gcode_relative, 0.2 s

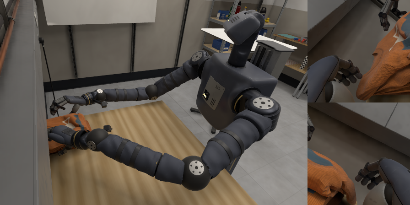R 793 -148 45, 69 45 -56, 54 19 82, 50, tips 15 15 125, 21 80 126, 4 79 125, -12 77 122, -18 34 83. L 782 64 68, 55 -15 -82, -58 64 -50, 50, tips 15 -14 124, 21 -79 125, 4 -79 125, -12 -80 122, -28 -82 109. Base. Camera 616 633 637, -28 -78 -55, -96 27 11

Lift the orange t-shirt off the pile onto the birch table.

T1 G91 G1 X-0.9 Y-2.3 Z0.0 A0.2 B0.1 C0.0 S49.7
T2 G91 G1 X-0.1 Y-1.8 Z0.0 A0.0 B0.0 C0.0 S49.4
